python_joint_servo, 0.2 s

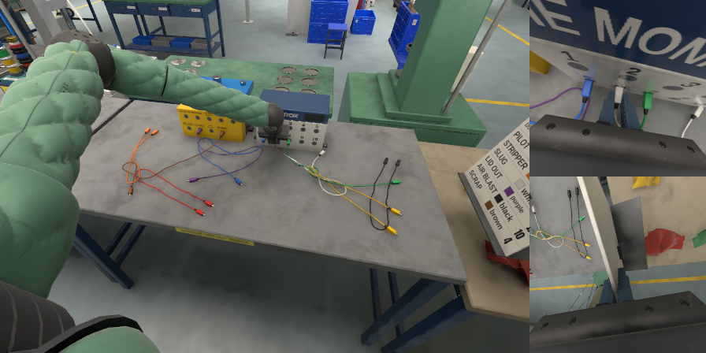R joints 106 66 -97 95 -72 92 22, 776 -478 379, -3 20 -98, 13 -97 -20, 4. L joints 95 40 -122 92 55 -49 81, 935 259 54, 53 7 -85, 13 -99 0, 12. Torso joints 770. Base. Head 19 45. Camera 145 24 672, 66 24 -71, 33 -94 -1
right.servo_j([1.852, 1.154, -1.693, 1.654, -1.262, 1.613, 0.383])
right.gripper.move(0.004)
left.servo_j([1.659, 0.691, -2.131, 1.611, 0.968, -0.852, 1.408])
left.gripper.move(0.012)
torso.move(0.770)
base.move(0.000, 0.000, 0.000)
head.move(0.340, 0.777)

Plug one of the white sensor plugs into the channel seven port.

right.servo_j([1.855, 1.156, -1.689, 1.653, -1.254, 1.617, 0.382])
right.gripper.move(0.000)
left.servo_j([1.666, 0.691, -2.138, 1.617, 0.971, -0.852, 1.412])
left.gripper.move(0.000)
torso.move(0.769)
